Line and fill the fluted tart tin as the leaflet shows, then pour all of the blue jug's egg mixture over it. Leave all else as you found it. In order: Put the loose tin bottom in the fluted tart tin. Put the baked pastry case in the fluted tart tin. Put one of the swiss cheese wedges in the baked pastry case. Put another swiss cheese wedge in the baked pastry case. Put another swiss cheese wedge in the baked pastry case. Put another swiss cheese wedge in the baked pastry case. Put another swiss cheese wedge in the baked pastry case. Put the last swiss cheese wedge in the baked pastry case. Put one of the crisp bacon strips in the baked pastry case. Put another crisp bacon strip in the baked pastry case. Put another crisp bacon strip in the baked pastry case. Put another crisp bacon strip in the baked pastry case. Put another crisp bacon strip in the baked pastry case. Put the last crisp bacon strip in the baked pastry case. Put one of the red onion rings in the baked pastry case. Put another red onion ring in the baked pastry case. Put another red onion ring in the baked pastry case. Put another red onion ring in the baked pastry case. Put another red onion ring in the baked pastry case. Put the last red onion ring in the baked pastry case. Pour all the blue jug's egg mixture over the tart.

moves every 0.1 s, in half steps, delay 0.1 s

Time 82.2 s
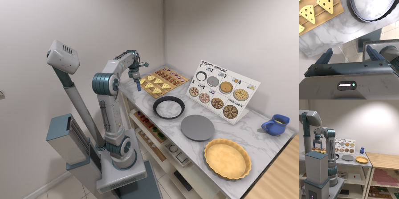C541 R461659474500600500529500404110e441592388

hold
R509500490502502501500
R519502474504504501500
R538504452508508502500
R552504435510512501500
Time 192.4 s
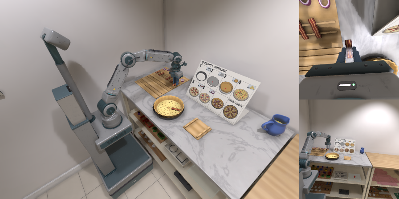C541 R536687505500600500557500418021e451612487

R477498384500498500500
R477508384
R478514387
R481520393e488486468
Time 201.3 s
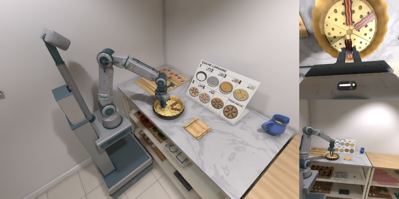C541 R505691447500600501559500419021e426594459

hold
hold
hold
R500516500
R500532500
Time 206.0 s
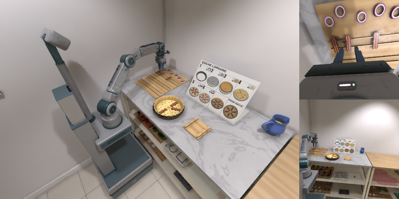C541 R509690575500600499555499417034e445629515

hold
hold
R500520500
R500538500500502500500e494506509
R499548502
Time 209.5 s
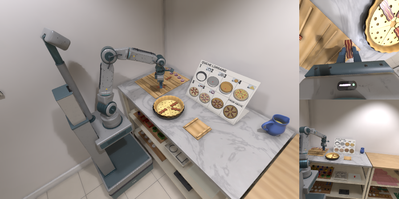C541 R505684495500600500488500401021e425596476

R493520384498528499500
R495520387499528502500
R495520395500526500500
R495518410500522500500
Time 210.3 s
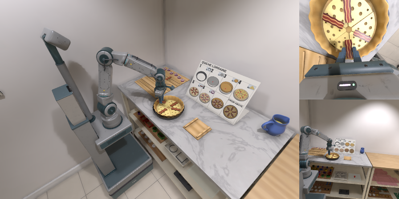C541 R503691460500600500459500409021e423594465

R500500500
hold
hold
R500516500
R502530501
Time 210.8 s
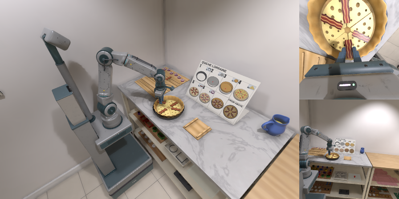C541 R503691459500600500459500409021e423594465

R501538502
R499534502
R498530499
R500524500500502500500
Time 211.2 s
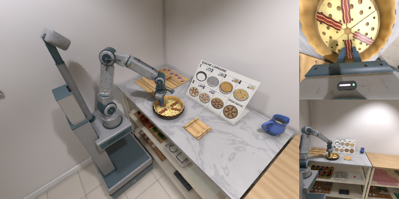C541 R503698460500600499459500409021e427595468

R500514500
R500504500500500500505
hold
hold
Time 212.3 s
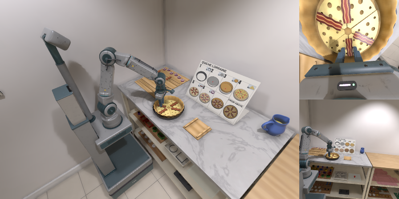C541 R503696460500600500459500409026e426595467

R498466584500478500500
R499482603500474500500
R498490615499472502500
R499492620500470500500
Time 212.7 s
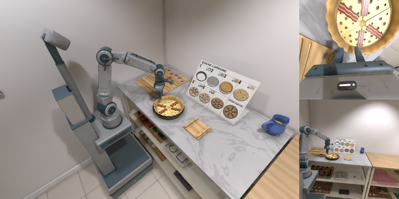C541 R503689475500600499471500404034e422594468

R497490619502470501500
R498492617502470501500e508514548
R500494616500470500500
R500496618500470500500
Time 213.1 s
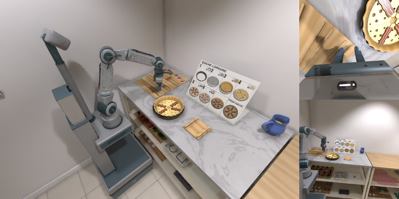C541 R503687499500600500491500400034e424596476

R500496618500472500500
R498498617502472501500
R497500619502470499500
R498502617502470499500
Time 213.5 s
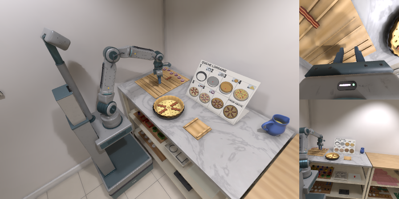C541 R502686523500600499512499401034e427600486

R500502618500470500500
R500504618500472500500
R500506618500470500500
R498508617502470499500
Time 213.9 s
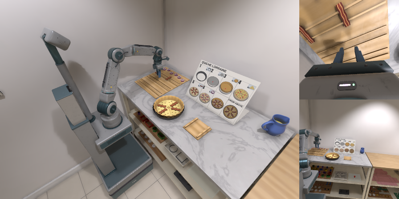C541 R502687547500600499532499405034e431608498

R500510618502470499500
R498510617500472500500
R498508607500474500500
R500506593500478500500
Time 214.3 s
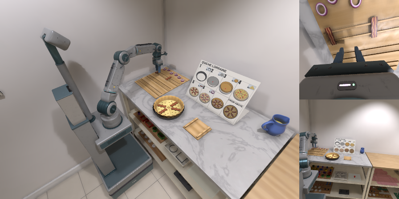C541 R502689570500600499551499414034e437620511

R501504566502484501500
R501504544502488501500
R501502521
hold
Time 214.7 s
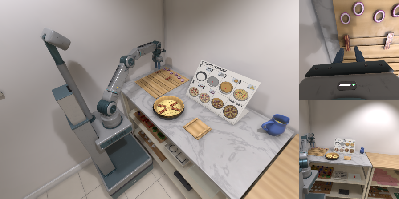C541 R502690585500600499561500421034e443633519

R500500500
hold
hold
R499518502
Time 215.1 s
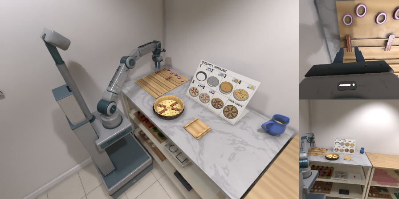C541 R502690586500600500562500421034e443633520

R499536502
R499546502
R500540500
R501532498
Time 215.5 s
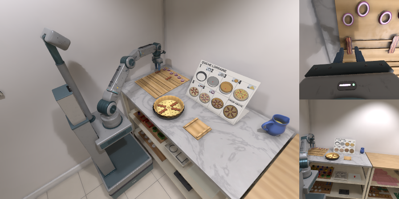C541 R501696587500600500562500421034e443634520

R500526500
R500516500
R500506500
hold
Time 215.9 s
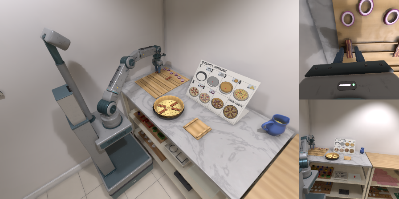C541 R501701587500600500562500421034e443634521

hold
R500498500500500500484
hold
hold
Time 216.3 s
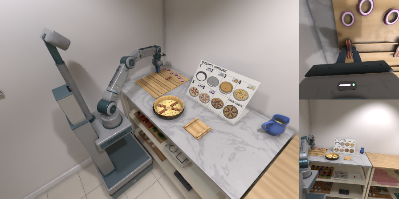C541 R501701587500600500562500421021e443634521

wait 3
R501476496
R502454486500498500500
R505446458501490498500e484456475
R507458425500482500500
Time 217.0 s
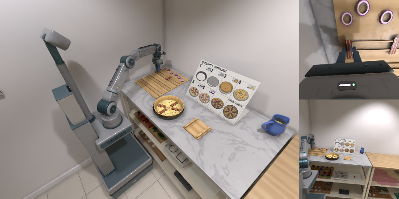C541 R502695585500600500563500422021e443633520

R510466401500476500500
R514470386500472500500
R513472381500472500500
R511474381500472500500
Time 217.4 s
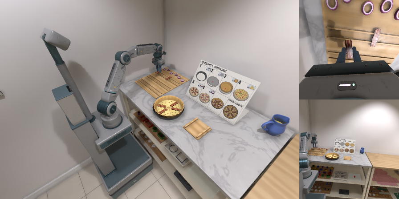C541 R504689565500600500575500434021e438619509

R510476383500472500500
R513480381498470499500
R513486381498470499500
R513490379498472501500
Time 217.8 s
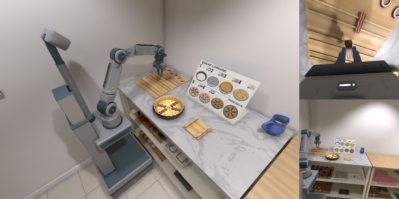C541 R506684541501600500587500451021e435607493

R513494381500472500500
R513498381500472500500
R513504381500472500500
R513508381500472500500
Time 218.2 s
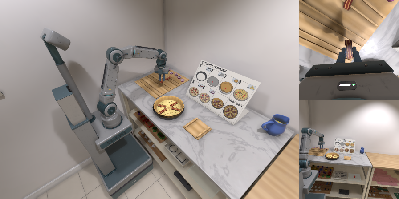C541 R509683517500600500595500469021e433600480

R513514381500470500500
R513518381498470499500
R515520382498472499500
R514522384500472500500
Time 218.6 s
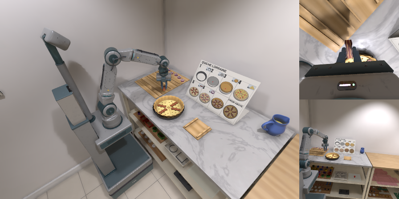C541 R512686493500600500599500489021e431597471

R512520392500474500500
R510516407500478500500
R508512432498484499500
R504508453498488499500
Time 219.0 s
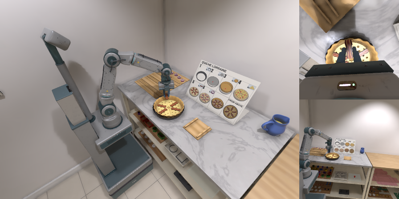C541 R514690472500600501600500506021e433596465

R502504478
R500502492
hold
R500500500
hold
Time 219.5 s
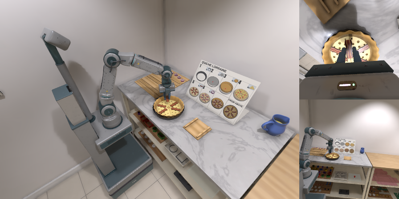C541 R514691468500600500600500510021e433596463

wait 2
R502516501
R501532502
R501540502e515508514
R499536502
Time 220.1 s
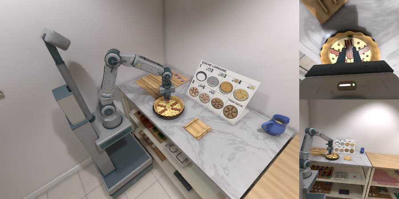C541 R515695468500600500600500510021e435597464

R500530500
R501524498
hold
R499506502500500500505
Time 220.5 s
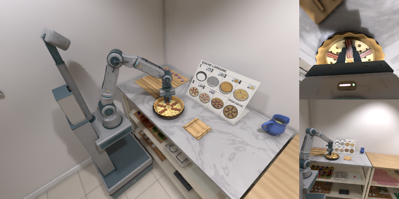C541 R515701468500600500600500510021e437598466

R499500502
R500500500
hold
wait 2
R499478502
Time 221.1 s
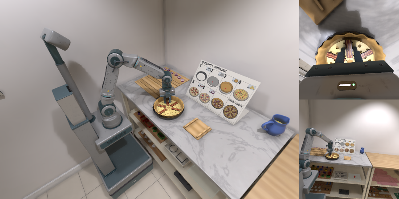C541 R515701468500600500600500510026e437598466

R500454506500502500500
R502442523500508500500
R506448547500516500506
R511464577500526500500
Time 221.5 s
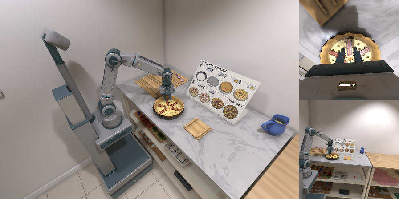C541 R515694470500600500600500507026e434597465

R511476598500534500500
R512488611500538500500
R513490613500538500500
R515492614502540501500
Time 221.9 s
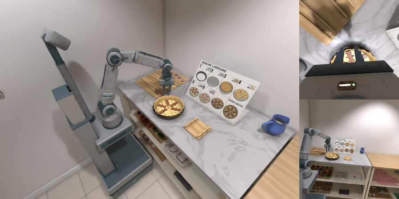C541 R517688488500600499599500486032e435599471

R515494616502540501500
R515498616500540500500
R513500615500540500500
R513504613500540500500
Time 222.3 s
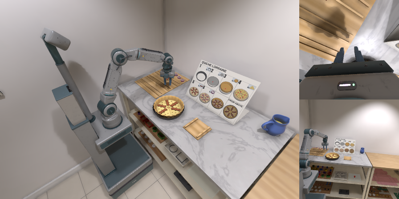C541 R520687511500600500591500459032e440604482

R515506614500540500500e523546570
R513508613500538500500e524552573
R513510609500536500500
R512510594502532501500
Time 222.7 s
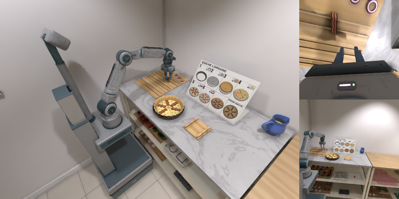C541 R522688534500600499577499436032e444613496

R510508579502528501500
R508506556500520500500
R504504538501514498500
R503502519
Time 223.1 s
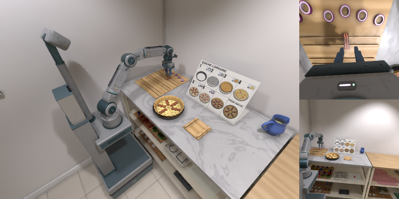C541 R524690551500600499563500422032e449623505

hold
hold
hold
hold
